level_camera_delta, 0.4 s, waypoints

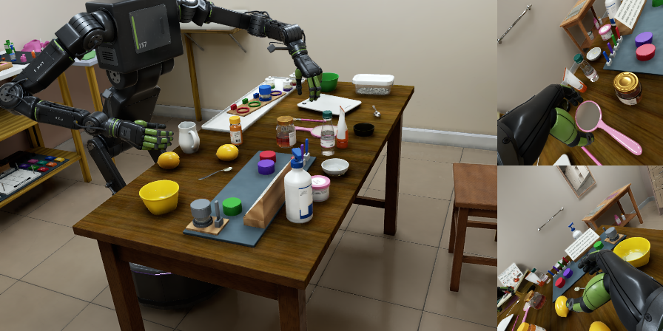R -313 601 1481, 88 26 39, 40 1 -92, 66, tips 15 6 125, 21 87 125, 4 87 125, -12 88 122, -27 86 110. L 157 617 1762, -2 100 1, -51 -2 86, 66, tips 15 -6 125, 24 -87 125, 6 -87 125, -10 -40 66, -21 -39 60. Base. Camera 1514, -4 45 89, 100 9 0

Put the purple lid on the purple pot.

R500500500500500500499t500500500i500500500m500500500r500500500l499504499 L437499368500496499501t500500500i500500500m500500500r500500500l500500500
